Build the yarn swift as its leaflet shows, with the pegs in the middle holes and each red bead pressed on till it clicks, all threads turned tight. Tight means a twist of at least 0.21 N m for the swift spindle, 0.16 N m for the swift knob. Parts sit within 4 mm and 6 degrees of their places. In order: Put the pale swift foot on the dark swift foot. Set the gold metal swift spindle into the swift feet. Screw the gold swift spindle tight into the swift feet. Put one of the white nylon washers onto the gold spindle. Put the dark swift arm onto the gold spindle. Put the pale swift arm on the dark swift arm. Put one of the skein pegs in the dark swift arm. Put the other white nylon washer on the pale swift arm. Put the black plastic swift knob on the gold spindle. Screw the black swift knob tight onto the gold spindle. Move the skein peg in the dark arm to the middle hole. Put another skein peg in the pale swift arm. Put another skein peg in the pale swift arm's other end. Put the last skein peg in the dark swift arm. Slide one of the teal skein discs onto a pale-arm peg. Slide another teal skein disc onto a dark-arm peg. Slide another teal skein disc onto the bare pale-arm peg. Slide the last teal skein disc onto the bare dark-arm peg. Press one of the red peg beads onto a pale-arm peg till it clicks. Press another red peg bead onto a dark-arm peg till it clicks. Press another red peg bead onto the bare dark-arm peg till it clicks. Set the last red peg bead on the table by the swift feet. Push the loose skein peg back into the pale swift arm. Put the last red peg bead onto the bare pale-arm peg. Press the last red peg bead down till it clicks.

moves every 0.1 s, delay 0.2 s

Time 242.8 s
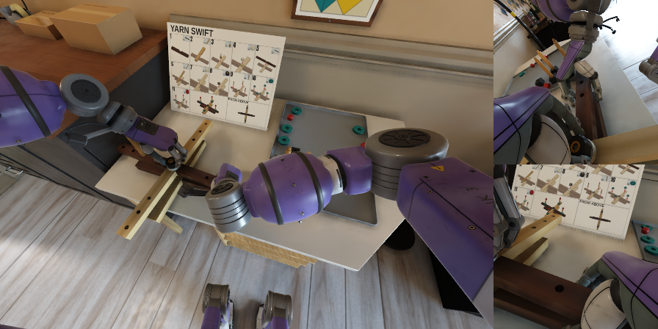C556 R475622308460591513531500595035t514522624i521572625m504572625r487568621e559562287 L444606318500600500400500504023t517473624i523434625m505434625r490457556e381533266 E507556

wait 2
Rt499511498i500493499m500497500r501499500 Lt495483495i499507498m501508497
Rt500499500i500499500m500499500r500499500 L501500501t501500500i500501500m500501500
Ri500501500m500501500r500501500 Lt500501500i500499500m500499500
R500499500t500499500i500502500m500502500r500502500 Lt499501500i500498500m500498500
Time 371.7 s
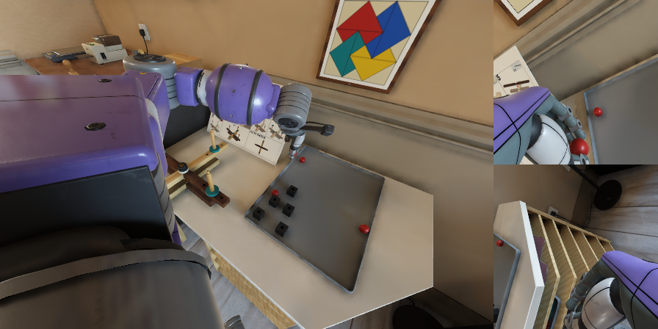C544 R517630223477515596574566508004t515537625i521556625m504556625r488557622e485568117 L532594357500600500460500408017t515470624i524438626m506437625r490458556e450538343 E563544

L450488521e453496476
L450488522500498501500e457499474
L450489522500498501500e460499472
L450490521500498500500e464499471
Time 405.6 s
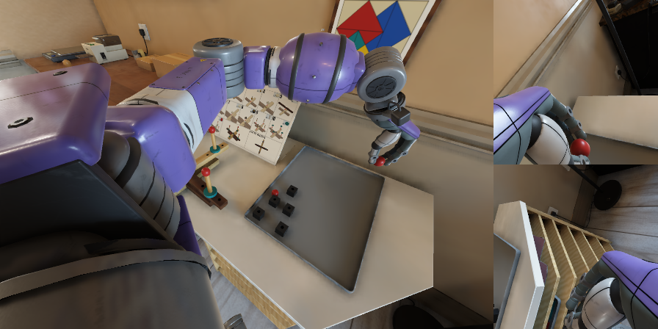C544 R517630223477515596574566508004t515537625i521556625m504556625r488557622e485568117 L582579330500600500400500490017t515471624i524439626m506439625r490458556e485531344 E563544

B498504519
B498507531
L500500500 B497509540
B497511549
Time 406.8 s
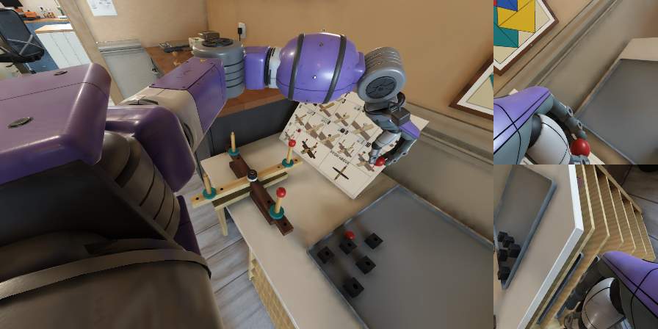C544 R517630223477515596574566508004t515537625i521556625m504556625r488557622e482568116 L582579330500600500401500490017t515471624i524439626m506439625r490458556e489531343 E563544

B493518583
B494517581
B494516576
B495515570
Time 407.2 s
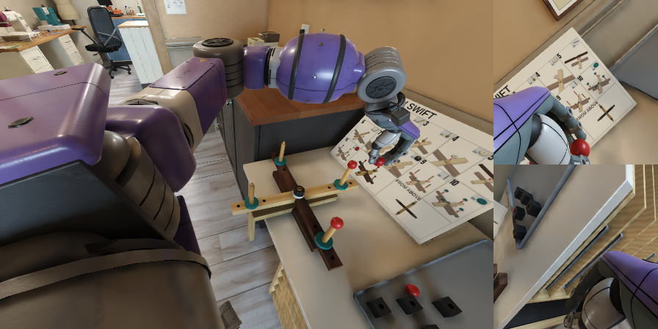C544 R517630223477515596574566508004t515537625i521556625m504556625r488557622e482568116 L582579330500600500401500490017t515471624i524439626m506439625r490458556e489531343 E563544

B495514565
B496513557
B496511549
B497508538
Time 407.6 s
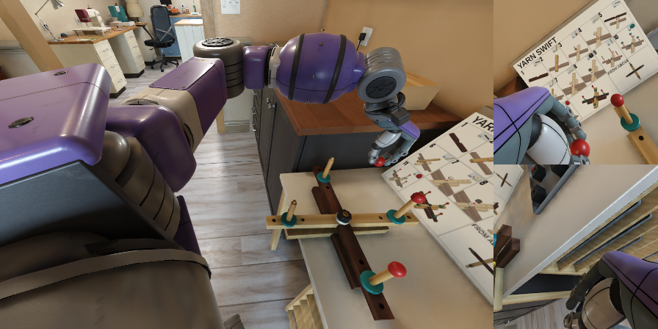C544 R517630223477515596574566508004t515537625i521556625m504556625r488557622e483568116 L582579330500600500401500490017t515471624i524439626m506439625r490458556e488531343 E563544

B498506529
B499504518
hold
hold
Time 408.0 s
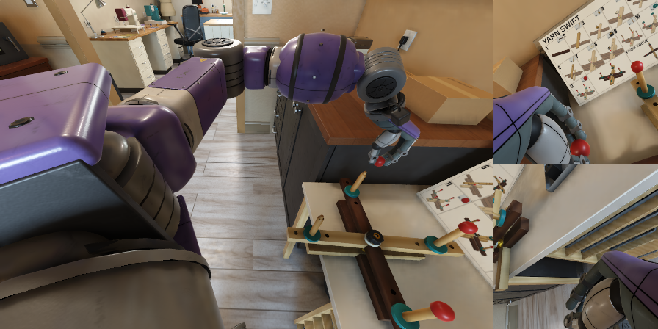C544 R517630223477515596574566508004t515537625i521556625m504556625r488557622e484568117 L583579330500600500400500490017t515471624i524439626m506439625r490458556e486531344 E563544

hold
hold
hold
E499500
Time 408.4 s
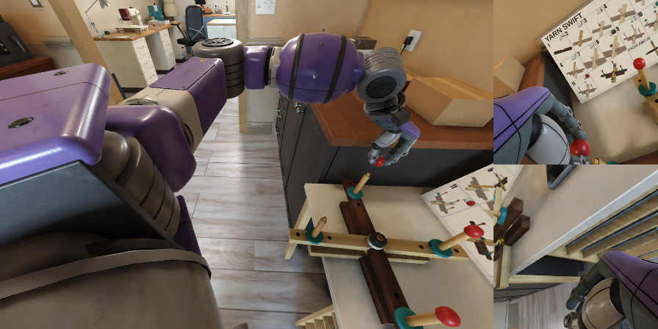C544 R517630223477515596574566508004t515537625i521556625m504556625r488557622e485568117 L582579330500600500401500490017t515471624i524439626m506439625r490458556e485531344 E563544

E486502
E462504
E429508
E397511
E369514
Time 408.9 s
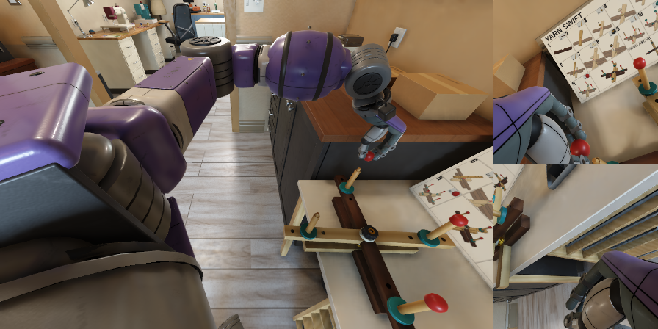C544 R517630225470515594574566513004t515537625i521556625m504556625r488557622e494568116 L574579336500600500402500482017t515471624i524439626m506439625r490458556e476531343 E558545

E350516
E339517
E338517
E349515
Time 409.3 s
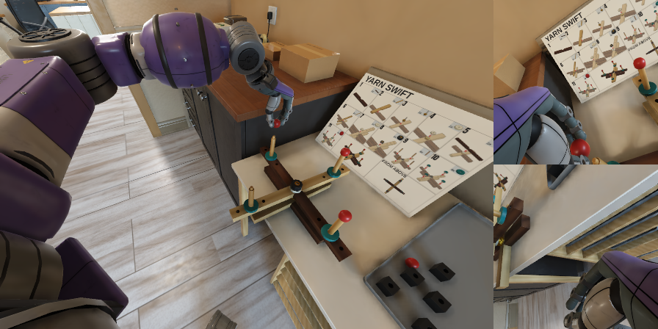C548 R516629235426515566557566549004t515537625i521556625m504556625r488557622e551567130 L509578360500600500424500435017t515471624i524439626m506439625r490458556e421530316 E528548

E368513
E396511
E430507
hold
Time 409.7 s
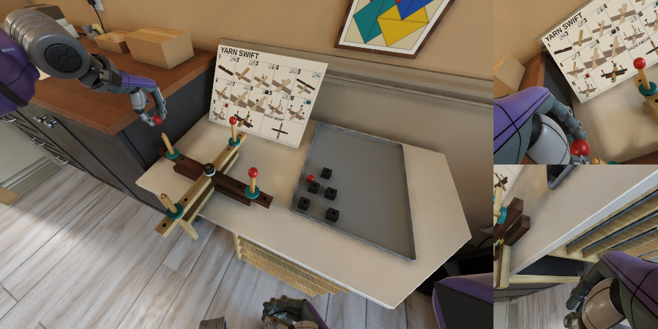C551 R509627245402515510517566573004t515537625i521556625m504556625r488557622e599565180 L429576342500600500477500403017t515471624i524439626m506439625r490458556e384529255 E492551

hold
hold
hold
hold
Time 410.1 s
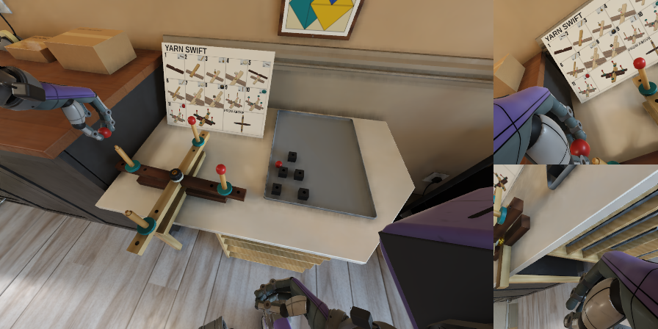C552 R506627247401515492504566575004t515537625i521556625m504556625r488557622e606565199 L410576328500600500495500400017t515471624i524439626m506439625r490458556e381528234 E482553

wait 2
L500503500
L499506500
L499510500
L498512500
L499515500
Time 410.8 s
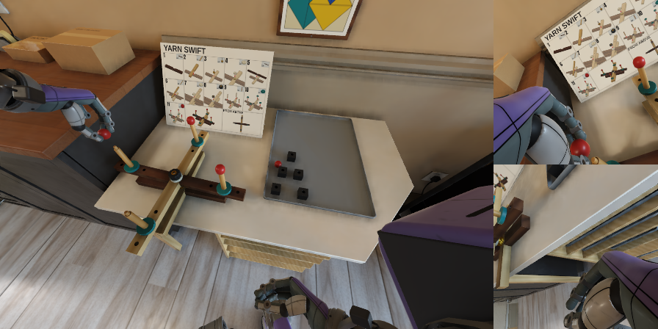C552 R506627247401515492504566575004t515537625i521556625m504556625r488557622e606565199 L410577328500600500495500400017t515471624i524439626m506439625r490458556e381529234 E482553

L499515500
L499513500
L500510500
L500508500
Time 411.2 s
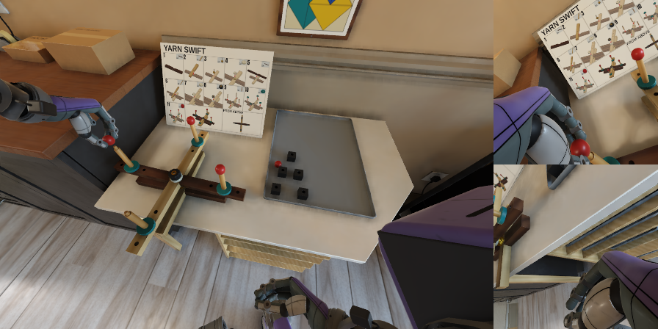C552 R506627247401515492504566575004t515537625i521556625m504556625r488557622e606565199 L409583328500600500495500400017t515471624i524439626m506439625r490458556e381531234 E482553

L500506500
L500505500
L500504500
hold
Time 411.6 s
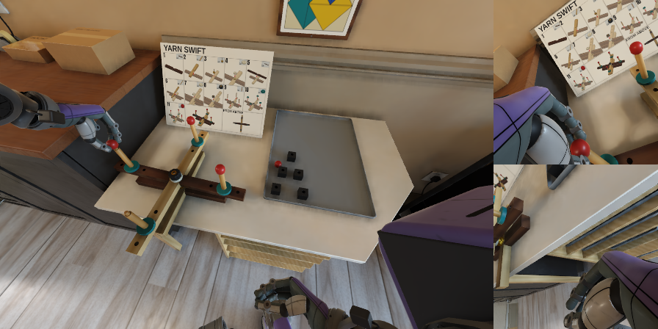C552 R506627247401515492504566575004t515537625i521556625m504556625r488557622e606565199 L409586328500600500495500400017t515471624i524439626m506439625r490458556e381532234 E482553

hold
hold
Lt501495499i500503499m500501499
Lt500499500i500501500m500501500
Lt500501500i500499500m500499500
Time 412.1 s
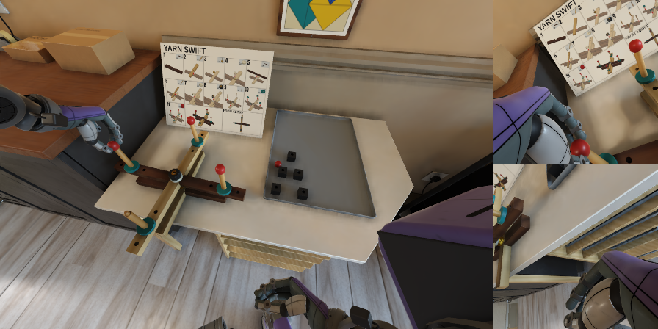C552 R506627247401515492504566575004t515537625i521556625m504556625r488557622e606565199 L409587328500600500495500400017t515471624i524439626m506439625r490458556e381533234 E482553

Lt500502500i499498500m500498500
Lt500502500i499497500m500497500
Li500498500
Li500497500m500497500r500501502
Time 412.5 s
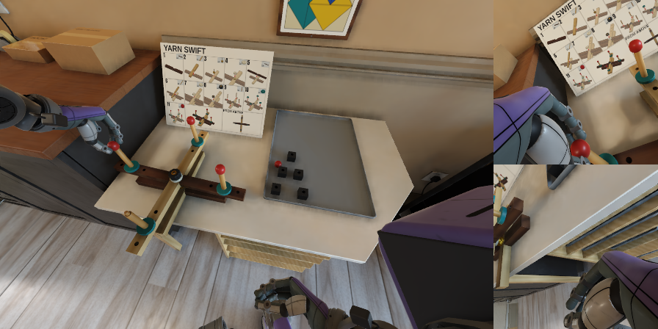C552 R506627247401515492504566575004t515537625i521556625m504556625r488557622e606565199 L409587328500600500495500400020t515473624i524438626m506438625r490458556e381533234 E482553

Lt500498500r500501505
L500499500r500502506
L500497500i500500499r500501506
L500495500r500500505
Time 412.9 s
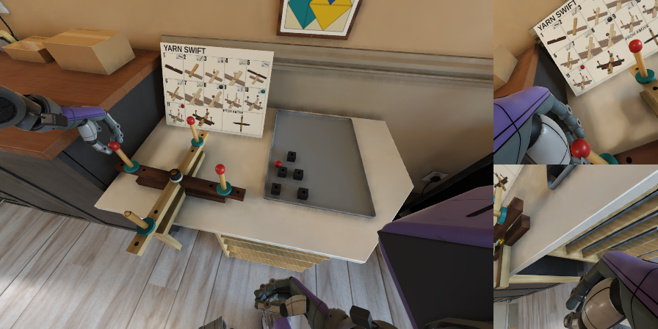C552 R506627247401515492504566575004t515537625i521556625m504556625r488557622e606565199 L409587328500600500495500400024t514474624i524434626m506435625r490459558e381533234 E482553

L500492500
L500492499t500495500i500504500m500505500r500500502
L500493499
L499496499i500504500
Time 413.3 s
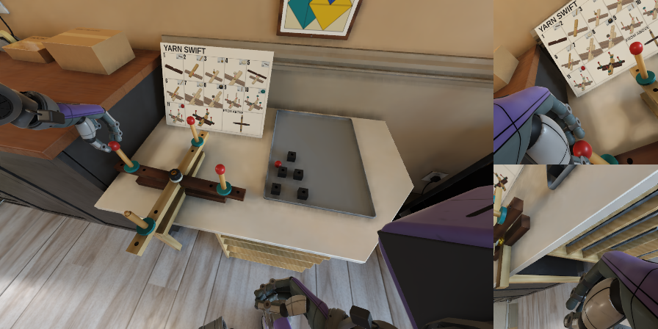C552 R506627247401515492504566575004t515537625i521556625m504556625r488557622e606565199 L409585328500600500495500400023t515472624i524435625m506434625r490460565e381532234 E482553

Lt501496499i500501500
Lt501491497i500504499m500504498r500500498
Lt500497500i500504500m500503500r500500501
Lt500496499i500503499m500503499r499500500
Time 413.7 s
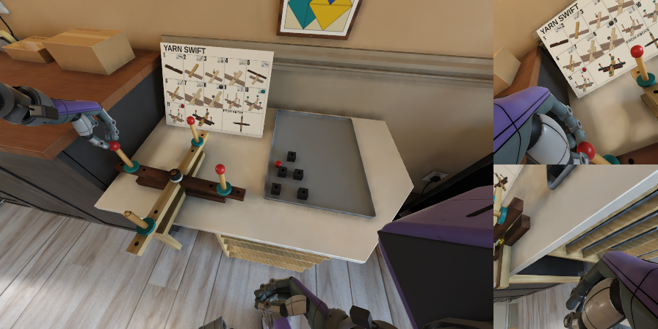C552 R506627247401515492504566575004t515537625i521556625m504556625r488557622e606565199 L409583328500600500495500400013t515467624i524439625m506439625r490460566e381532233 E482553

Lt499504502i500500501m500500501r500500501
Lt500498500i500501500m500501500
Lt501488496i499506498m500506498r500500498
Lt500498500i500501500m500501500r500500501
Lt500504501m500499501r500500501
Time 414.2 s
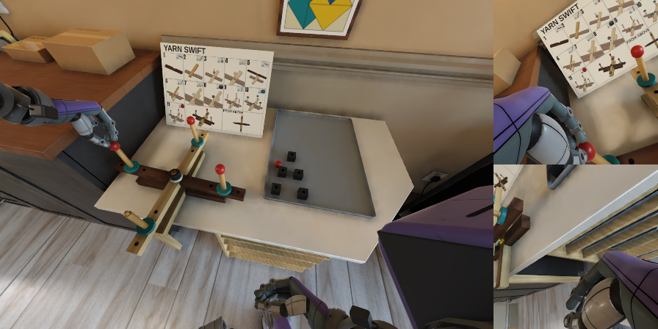C552 R506627247401515492504566575004t515537625i521556625m504556625r488557622e606565199 L409583328500600500495500400007t515464624i524442625m506442625r490460566e381532233 E482553

L500502500
L500504500t500504501
L499506501
L499507501
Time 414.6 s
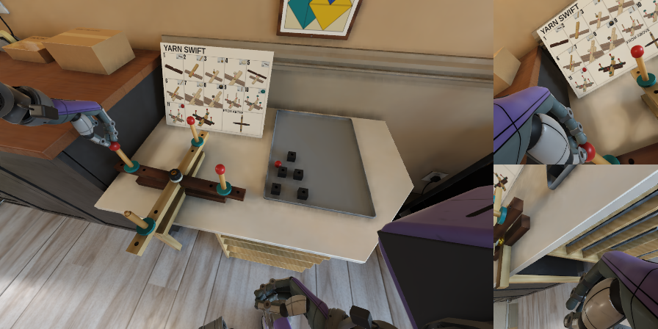C552 R506627247401515492504566575004t515537625i521556625m504556625r488557622e606565199 L409583328500600500495500400004t515462624i524443625m506443625r490460566e381532233 E482553

L499508500
L499508500
L499509499
L499510499m501497502
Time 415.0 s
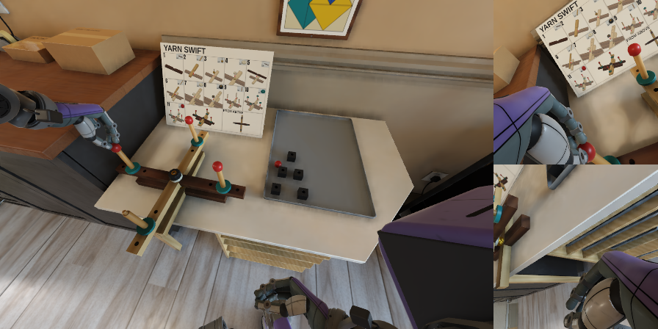C552 R506627247401515492504566575004t515537625i521556625m504556625r488557622e606565199 L409586328500600500495500400005t515464624i524443625m506444624r490460566e381533234 E482553

L500510499
L500511499m501496503
Lm500495503
hold
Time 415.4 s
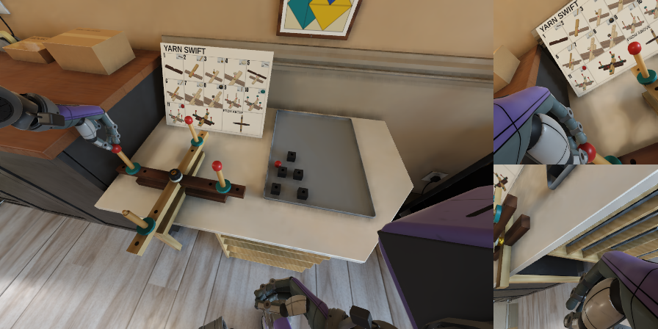C552 R506627247401515492504566575004t515537625i521556625m504556625r488557622e606565200 L408586329500600501495501400005t515464624i524443625m506445624r490460566e381533234 E482553

Lm500494504
hold
hold
L501508498m501493504e500498500
L501505498m501493505
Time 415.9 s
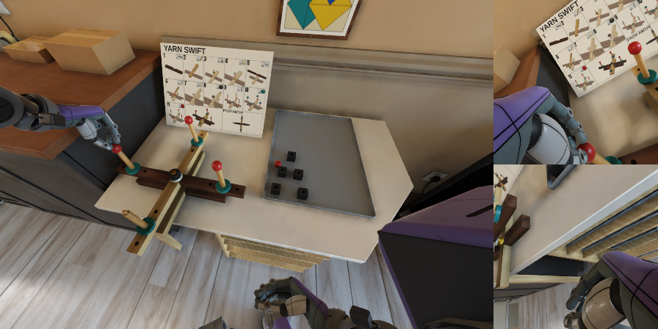C552 R506627247401515492504566575004t515537625i521556625m504556625r488557622e606565200 L408587329500600501495501400005t515464624i524443625m506445624r490460566e381533234 E482553

L501501498m501492505
L502496498
L502490499
L501482500m500501499
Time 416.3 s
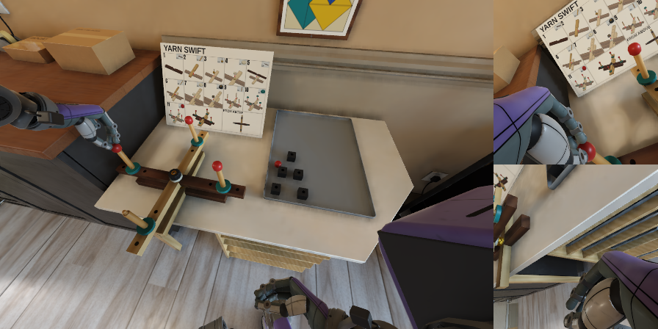C552 R506627247401515492504566575004t515537625i521556625m504556625r488557622e606565200 L409586328500600500495500400007t515464624i524442625m506442626r490460566e381532234 E482553

L500479500m499505497
L500480499
L500487500m500503498
hold
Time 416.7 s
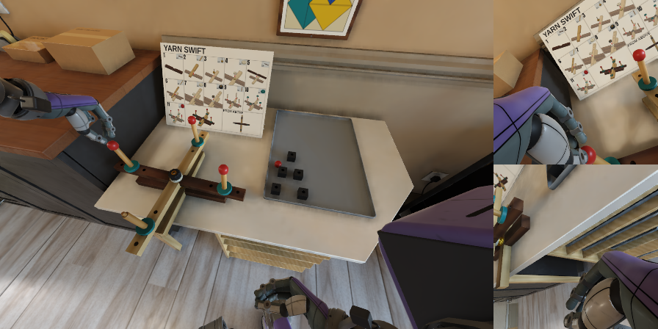C552 R506627247401515492504566575004t515537625i521556625m504556625r488557622e606565199 L409579328500600500495500400007t515464624i524442625m506440626r490460566e381530233 E482553

hold
hold
L500500500
hold
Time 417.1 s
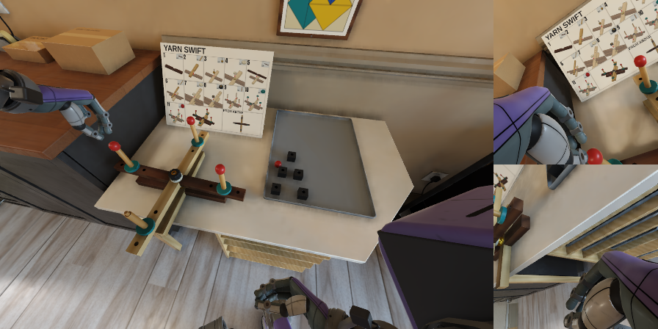C552 R506627247401515492504566575004t515537625i521556625m504556625r488557622e606565199 L409577328500600500495500400006t515464624i524442625m507442625r490460566e381529233 E482553

L500500501
hold
hold
hold
L507501500500502500500t500506500i500494500m500494500
